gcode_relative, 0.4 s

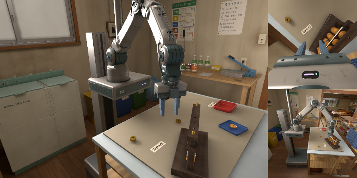R 584 -173 184, 0 0 -100, 57 82 0, 46. Base. Camera 901 -669 489, -68 66 -33, 70 71 -4

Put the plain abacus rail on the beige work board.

G91 G1 X68.2 Y29.8 Z28.8 A0.1 B-0.3 C-27.0 S45.8
